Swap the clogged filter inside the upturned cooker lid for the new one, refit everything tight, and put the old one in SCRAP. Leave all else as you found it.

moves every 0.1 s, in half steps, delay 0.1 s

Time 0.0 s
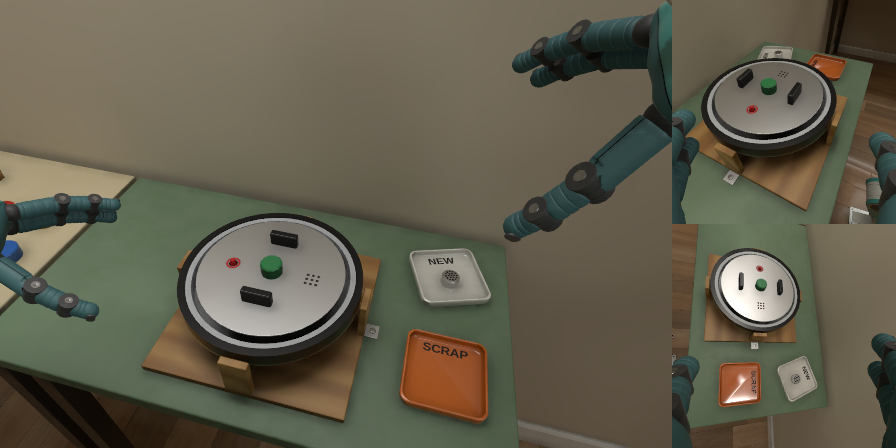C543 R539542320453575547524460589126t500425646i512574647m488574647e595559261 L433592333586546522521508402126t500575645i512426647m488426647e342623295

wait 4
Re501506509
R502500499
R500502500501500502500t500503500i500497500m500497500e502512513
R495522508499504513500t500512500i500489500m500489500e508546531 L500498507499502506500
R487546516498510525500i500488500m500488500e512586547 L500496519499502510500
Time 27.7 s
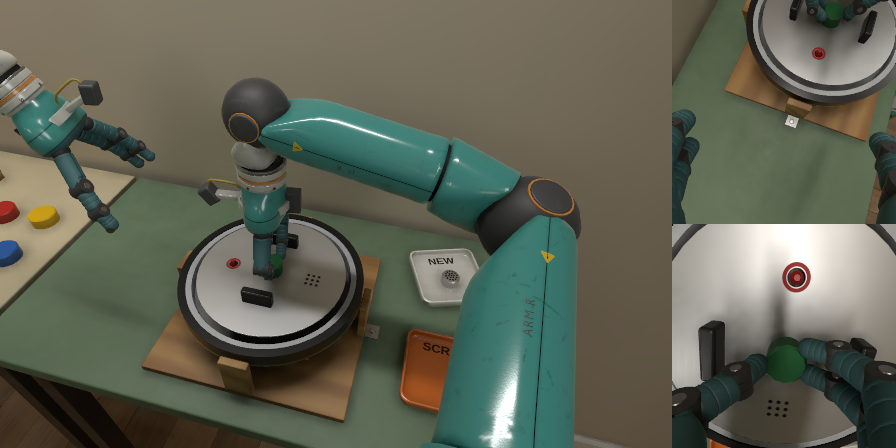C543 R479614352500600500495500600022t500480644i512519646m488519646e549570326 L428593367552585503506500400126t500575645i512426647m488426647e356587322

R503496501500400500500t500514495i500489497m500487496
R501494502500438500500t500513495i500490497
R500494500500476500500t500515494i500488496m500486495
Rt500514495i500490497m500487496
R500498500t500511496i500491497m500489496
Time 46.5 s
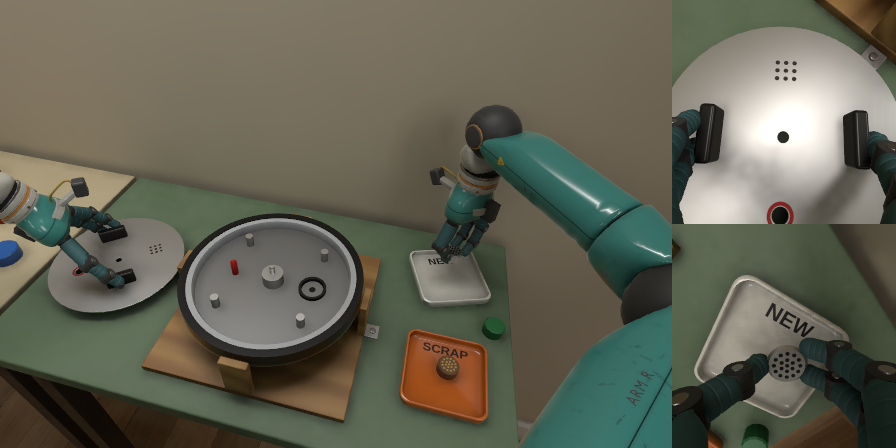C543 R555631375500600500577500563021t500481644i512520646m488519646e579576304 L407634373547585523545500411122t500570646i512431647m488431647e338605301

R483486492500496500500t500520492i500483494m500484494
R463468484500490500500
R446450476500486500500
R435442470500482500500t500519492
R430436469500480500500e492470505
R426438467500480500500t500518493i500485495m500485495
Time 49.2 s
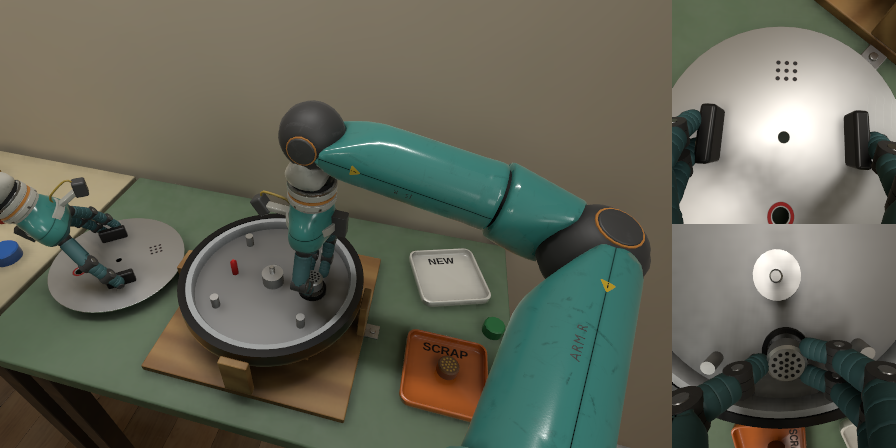C543 R494618348500600500528500596022t500481645i512519646m488519646e563572319 L407634373547585523545500411122t500570646i512431647m488431647e338604301

R500508500
hold
hold
R500500500500502500500t500509497i500493498m500493498 L508476497500504500500
R500500500500504500500t500499500i500499500m500499500 L517448496500506500500
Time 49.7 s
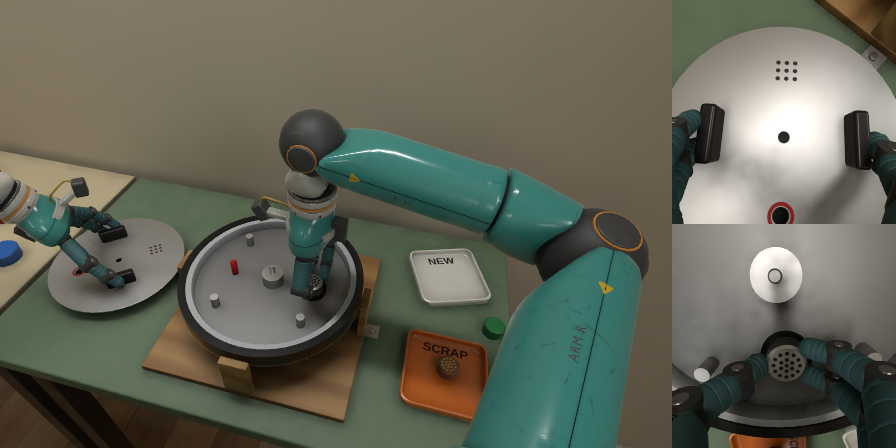C543 R494620348500600500528500596022t500481645i512519646m488519646e563573319 L407633373547585523544500410122t500570646i512431647m488431647e338604301

R502500499500504500500t500499500i500501500m500501500 L523420495500508500500
R502500499500504500500t500498500i500503500m500503500 L530406490500512500500
R500498500t500498500i500504500m500504500 L543406489500516500500
R500492500t500493500i500508500m500508500 L557422485501518502500
R503474501t500493500 L577450479499522503500
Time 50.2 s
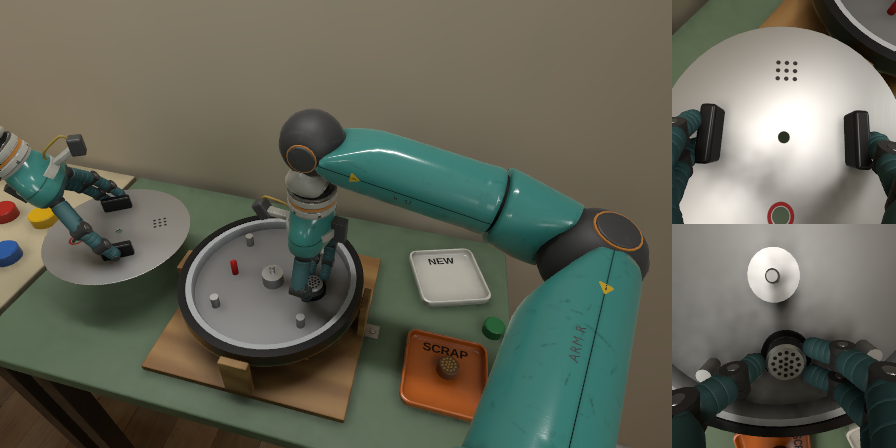C543 R494620348500600500531500595029t500477645i512523646m488523646e563573319 L416612371549585518534500406122t500570646i512431647m488431647e342596309

R512456500 L594478472499526503500
R538448497500496500500 L603494471498528501500
R566454495500490500500e546472461 L603500471500528500500e537502528
R587474494500486500500 L603500471500528500500e573510543
R598490493500486500500 L603496471500530500500
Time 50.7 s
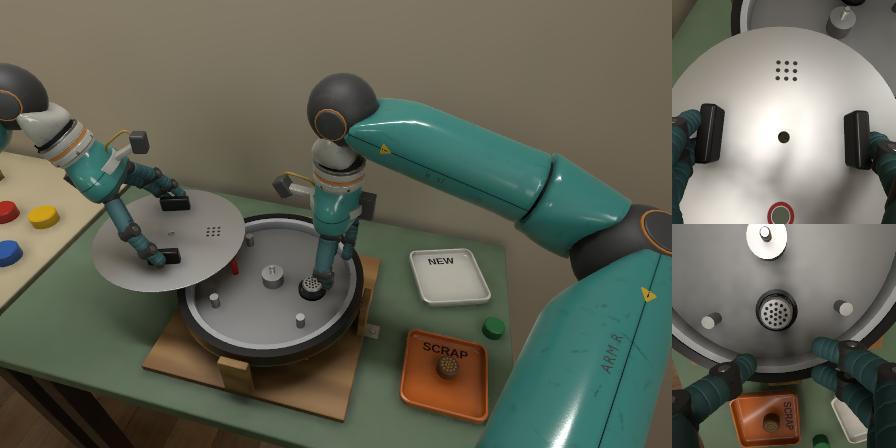C543 R504609347500600500527500596041t500470645i512529646m488529646e568568314 L441608364550586506511500401122t500570646i512431647m488431647e357594321

R601500494500486500500 L604498473500530500500
R601504494500486500500 L602498474499526498500
R598512493501486497500 L603498471501526497500
R598520493501486497500 L597500473499526496500
R594530494500486500500 L572510479501520497500
